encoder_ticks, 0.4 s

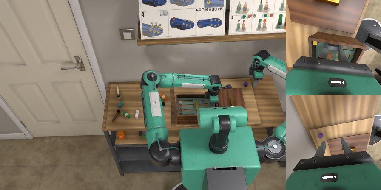R joints 102 51 -104 92 -83 85 -50, 633 -332 156, 0 0 -100, -100 2 0, 53. L joints 99 9 -106 97 97 -72 -6, 516 -70 97, 0 -5 -100, -100 2 0, 31. Torso joints 588. Base. Camera -534 214 1637, 59 8 -80, 1 -100 -9
3207,2630,862,3092,1107,3013,1484,53,3173,2154,841,3153,3154,1233,1983,31,588,0,0,2048

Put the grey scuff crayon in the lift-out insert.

3208,2630,862,3092,1107,3013,1484,53,3178,2129,833,3134,3159,1206,1988,20,588,0,0,2048
